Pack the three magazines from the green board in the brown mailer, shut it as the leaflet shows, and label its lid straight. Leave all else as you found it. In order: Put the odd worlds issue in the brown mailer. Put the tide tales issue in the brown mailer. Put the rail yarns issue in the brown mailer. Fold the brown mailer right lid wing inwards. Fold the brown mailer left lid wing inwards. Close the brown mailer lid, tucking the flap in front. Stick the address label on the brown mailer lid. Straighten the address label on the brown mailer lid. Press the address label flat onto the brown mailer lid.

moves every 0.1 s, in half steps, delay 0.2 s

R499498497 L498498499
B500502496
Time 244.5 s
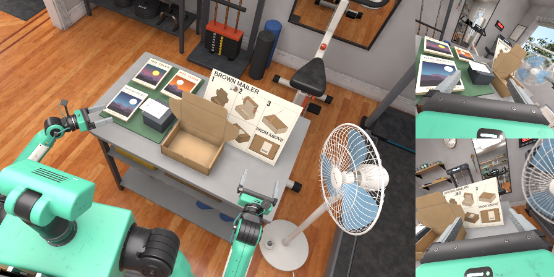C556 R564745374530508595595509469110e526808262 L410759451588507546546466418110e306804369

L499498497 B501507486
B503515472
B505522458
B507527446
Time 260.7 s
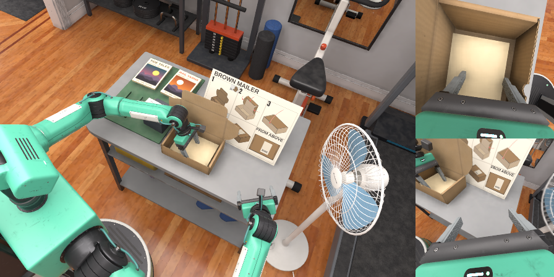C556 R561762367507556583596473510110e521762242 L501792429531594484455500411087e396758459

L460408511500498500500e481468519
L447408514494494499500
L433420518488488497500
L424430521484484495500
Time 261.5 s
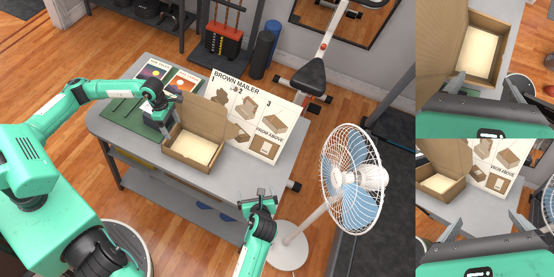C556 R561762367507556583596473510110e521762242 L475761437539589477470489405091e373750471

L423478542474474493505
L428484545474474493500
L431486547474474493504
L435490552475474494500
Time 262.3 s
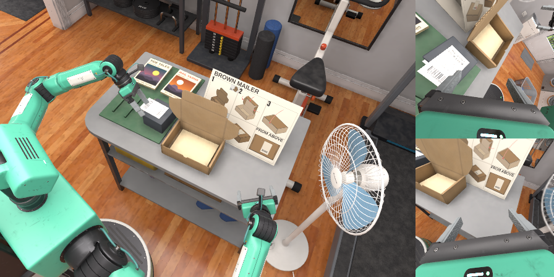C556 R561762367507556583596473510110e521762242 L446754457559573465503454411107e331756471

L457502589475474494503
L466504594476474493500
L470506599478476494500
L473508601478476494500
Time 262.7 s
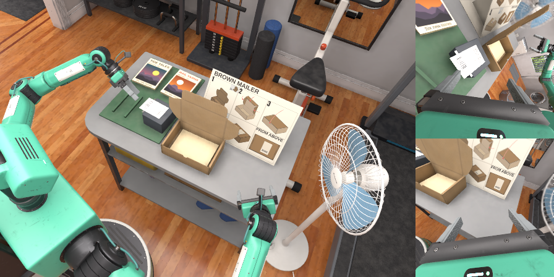C556 R561762367507556583596473510110e521762242 L437754476569563464516438423110e319757468

L478508601478476494500
L478510601480478495500
L478508601480478495500
L477508603478476494500
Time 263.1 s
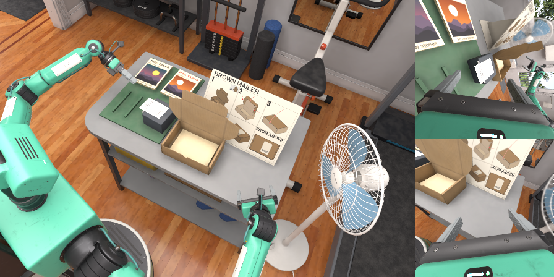C556 R561762367507556583596473510110e521762242 L432756499578554467525426438110e317758467

L477508603478476494500
L477508603480476495500
L478508601479476496500
L478508601479476496500
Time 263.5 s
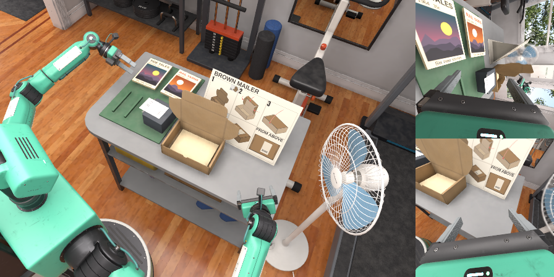C556 R561762367507556583596473510110e521762242 L427758522585545473531415456110e322759468

L483510600478476494500
L493520592478474494500
L505532580477474495500
L521546562477474495500
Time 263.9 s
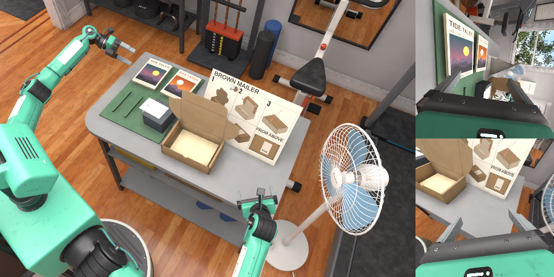C556 R561762367507556583596473510110e521762242 L423761543591537482532408478110e333757471

L532554540478474494500
L523538519486484496500
L509512505496494500500
hold
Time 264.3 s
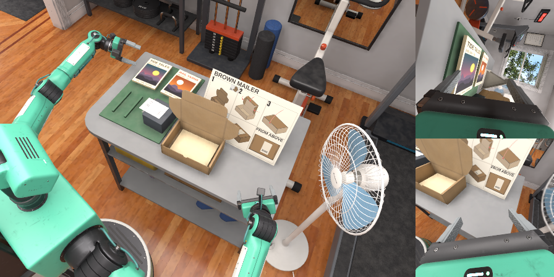C556 R561762367507556582596473510110e521762242 L428771554595531491530405497110e342759471

hold
hold
hold
hold
L500496496
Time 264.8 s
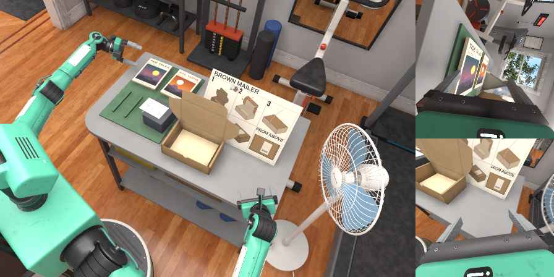C556 R561762367507556583596473510110e521762242 L428771554595531492531405497110e342759471

hold
L499498497
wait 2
L503516495500500488500
L507534493498498480500
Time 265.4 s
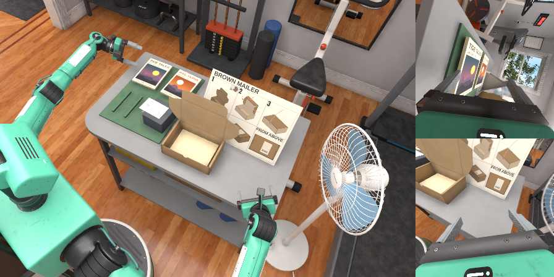C556 R561762367507556583596473510110e521762242 L428771554595531492531405497110e342759471

L510540492498498485500
L509528494500500493500
L512512491
L516502489
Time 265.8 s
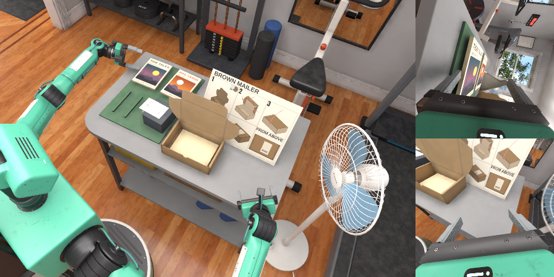C556 R561762367507556582596473510110e521762242 L430778553597521493521402498110e344765469

L519500488
L519498488502500501486
L517486487510500511500
L516472486518502520475
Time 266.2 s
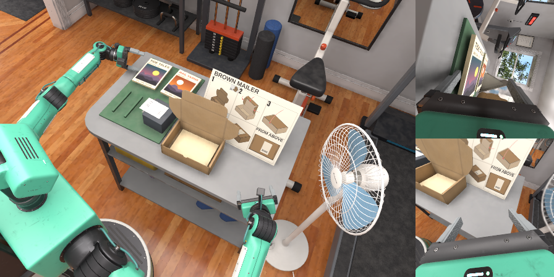C556 R561762367507556583596473510110e521762242 L433779551597521492521402498110e345766469

L515462488522502525500
L517466487523502528487
L520470486519502530500
L522474488516502531490
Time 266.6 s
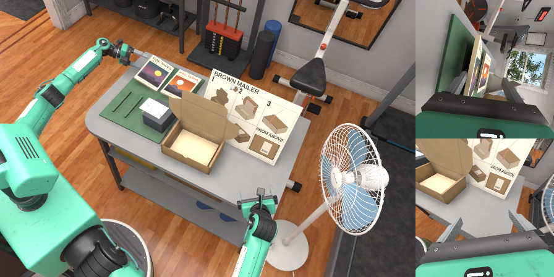C556 R561762367507556583596473510110e521762242 L437774549593537495536408485072e341761471

L522476488515500533500
L522478488515500533491
L524478487515500533500
L524480487515500533492
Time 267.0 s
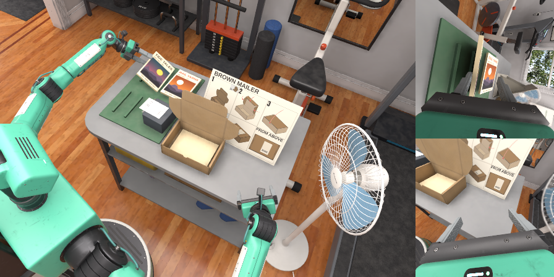C556 R561762367507556583596473510110e521762242 L442769546581559500557422474051e343752473

L524482487515500533500
L524484487515500533495
L528486484517500534500
L528488484517500534495
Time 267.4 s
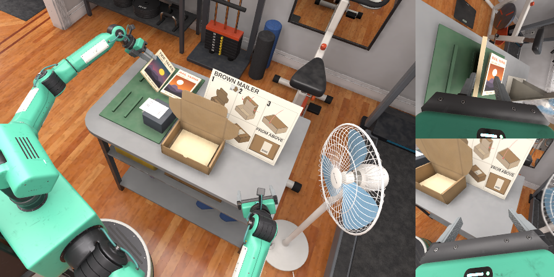C556 R561762367507556583596473510110e521762242 L447766544567574507572438468042e348745475

L528488484515502533500
L527490486514500530500
L521502492511500521500
L513516498505500510488
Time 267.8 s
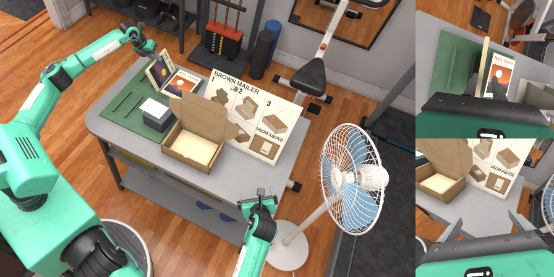C556 R561762367507556583596473510110e521762242 L454764541544588517585465461032e361736475

L502516504502500504500
L495506504501500503480
L492500502
L490498501
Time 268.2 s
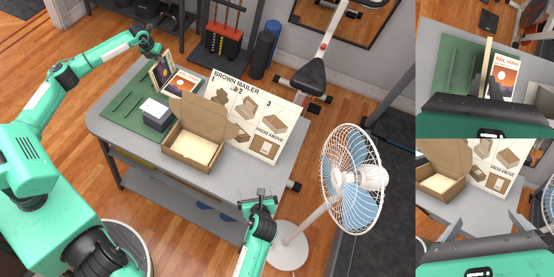C556 R561762367507556583596473510110e521762242 L457766541537591521588474460012e364735475

L490498501
hold
hold
L498498499
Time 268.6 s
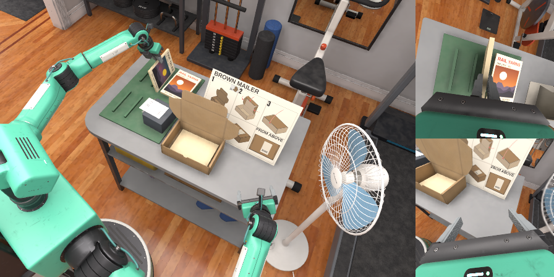C556 R561762367507556583596473510110e521762242 L456766541536591521588474460011e364736475

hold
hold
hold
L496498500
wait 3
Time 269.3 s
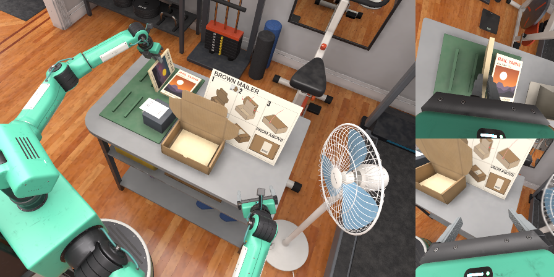C556 R561762367507556583596473510110e521762242 L456766541537591521588474460011e363736475

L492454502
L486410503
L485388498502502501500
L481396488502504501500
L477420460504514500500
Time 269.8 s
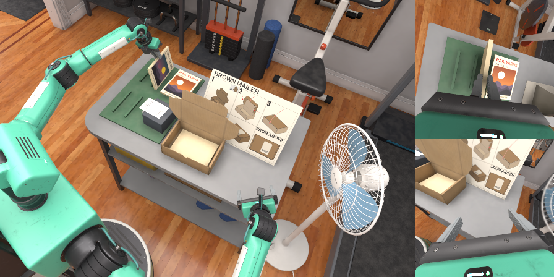C556 R561762367507556583596473510110e521762242 L454754542536591521588474460007e364728475

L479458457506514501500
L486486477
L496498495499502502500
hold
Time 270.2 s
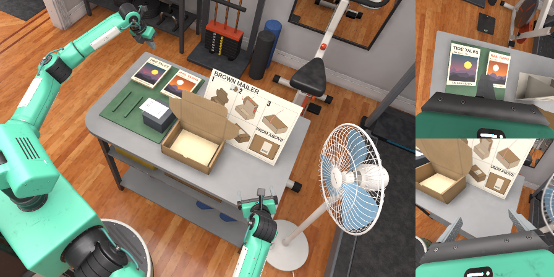C556 R561762367507556583596473510110e521762242 L450740535537590522585477452000e358725476

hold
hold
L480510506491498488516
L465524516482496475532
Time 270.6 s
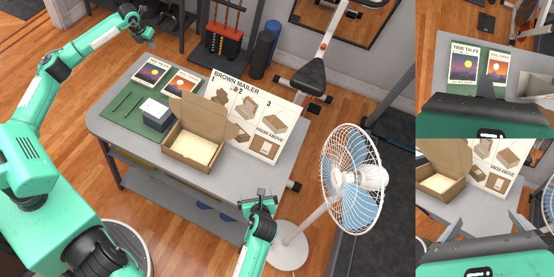C556 R561762367507556583596473510110e521762242 L450741535537591521585477452000e359725476

L456530522479496469500
L457528521479498469516
L458526519481498470500
L458526519481496470516
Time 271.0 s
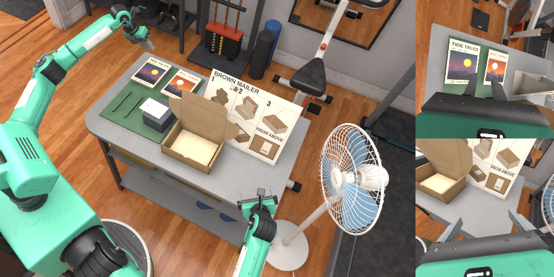C556 R561762367507556583596473510110e521762242 L444745539552585511580457458042e348733476

L458526519478496470500
L458526519478496470515
L460526520481496470500
L458524519481496470515
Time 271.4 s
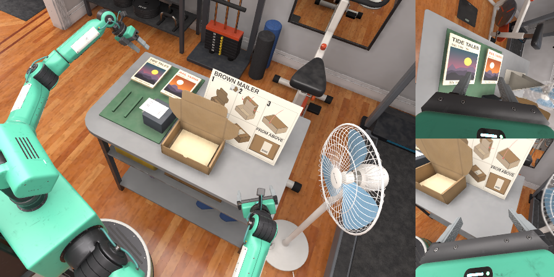C556 R561762367507556583596473510110e521762242 L435751543569572501568435468073e339741475

L460524520479496469500
L461528521478496470513
L469534523480496471500
L480540525480496471503
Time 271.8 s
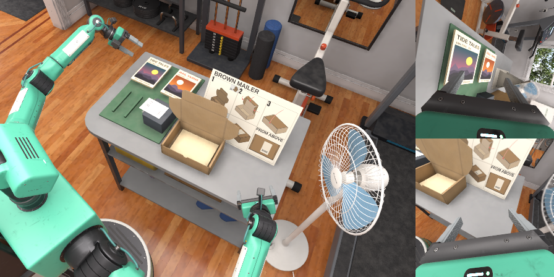C556 R561762367507556583596473510110e521762242 L427756547582557494554419479094e335747474

L504554528483498473500
L526562530486498477500
L526540518491498488500
L511512502
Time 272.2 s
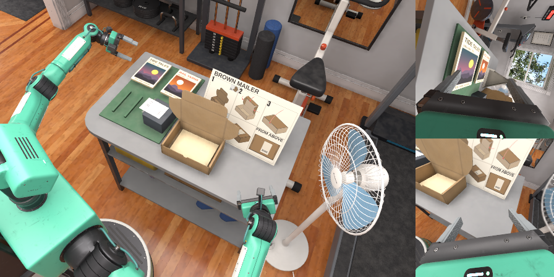C556 R561762367507556583596473510110e521762242 L424767554593534489534406494110e345754473

L498496496
hold
L501502498501500498500
L506520494499500490500
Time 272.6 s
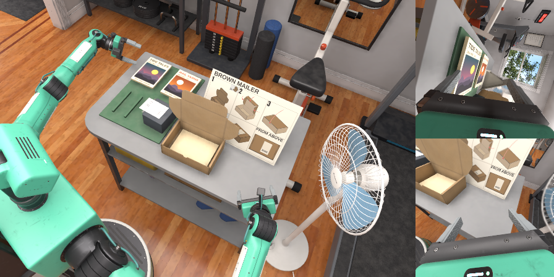C556 R561762367507556583596473510110e521762242 L426771556594531489531405497110e348754473

L508536491497500482500
L508536491498500485500
L511526490
L512514488501500498500
